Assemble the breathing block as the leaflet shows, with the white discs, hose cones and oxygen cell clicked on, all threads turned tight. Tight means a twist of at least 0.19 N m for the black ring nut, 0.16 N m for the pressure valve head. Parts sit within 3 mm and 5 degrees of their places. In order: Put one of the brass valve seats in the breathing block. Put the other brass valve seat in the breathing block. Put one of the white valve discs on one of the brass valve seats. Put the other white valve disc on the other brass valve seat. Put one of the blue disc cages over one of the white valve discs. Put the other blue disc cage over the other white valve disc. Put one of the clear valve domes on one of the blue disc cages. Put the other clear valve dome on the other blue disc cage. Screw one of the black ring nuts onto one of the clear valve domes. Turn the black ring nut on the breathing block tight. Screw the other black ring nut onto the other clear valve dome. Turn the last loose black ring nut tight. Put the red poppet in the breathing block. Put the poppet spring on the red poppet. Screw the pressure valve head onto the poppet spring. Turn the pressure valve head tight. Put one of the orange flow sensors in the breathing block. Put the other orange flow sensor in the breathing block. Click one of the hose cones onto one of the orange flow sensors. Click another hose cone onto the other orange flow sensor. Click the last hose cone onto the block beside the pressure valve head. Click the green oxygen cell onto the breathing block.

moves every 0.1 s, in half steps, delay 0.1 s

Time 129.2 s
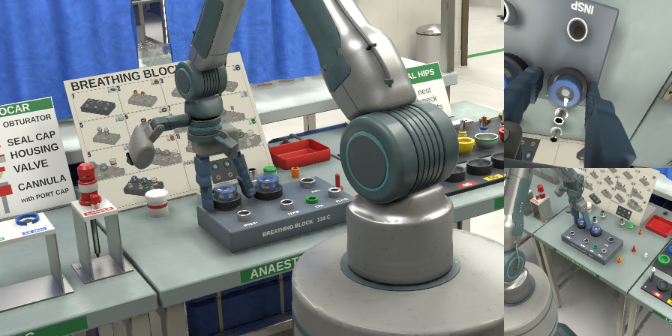C519 R466657626500600500412500452069e503518577

R530498480499384502500
R532496486499384502500
R534496495500384500500
R534498500500384500500
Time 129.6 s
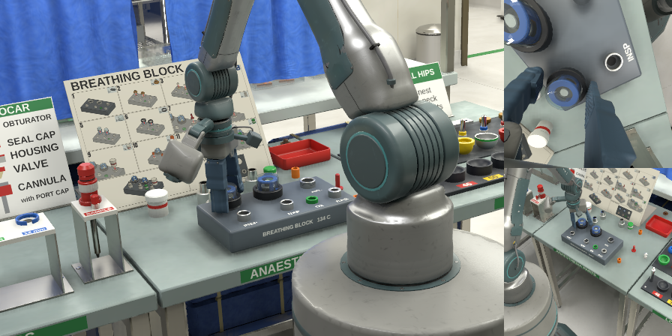C519 R471657622499600500478500403069e505516575

R531498505500390500500
R521498508500416500500
R511498508501448498485
R504498505501476498500
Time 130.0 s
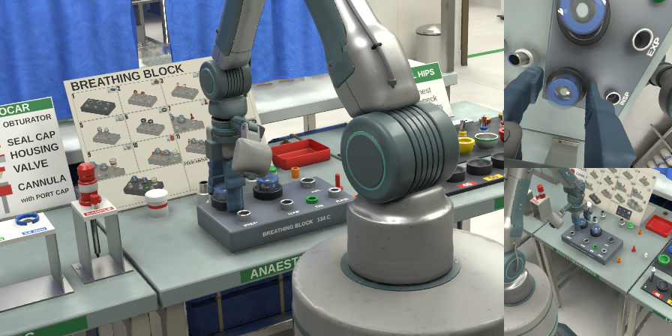C519 R477657623499600500550500414069e508515576

hold
R502498497
hold
R502498497498502499495
R502498497498506499500
